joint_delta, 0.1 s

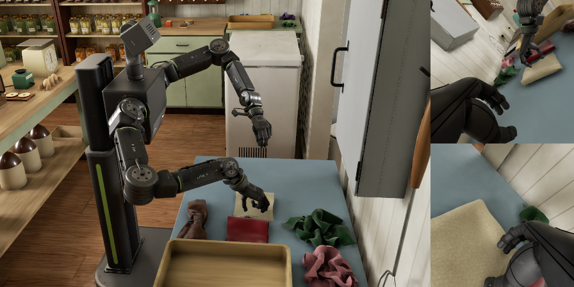R joints 52 67 -66 112 47 -56 46, 520 -286 785, 0 0 -100, 99 10 0, 45, tips 12 11 104, 20 68 105, 5 68 106, -8 34 56, -18 33 50. L joints 110 35 -129 104 -55 6 155, 533 19 877, 14 -28 -95, -42 85 -31, 25, tips 13 -21 104, 20 -58 105, 5 -58 105, -9 -34 55, -18 -33 50. Torso joints 619. Base. Camera 562 -1469 1675, -13 87 -47, 99 13 -3

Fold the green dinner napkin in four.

R511511508505521508473499t500500500i500500500m500499500r500500500l500500500 L500500500500500500500501t500500500i500500500m500500500l501500499 B500500500
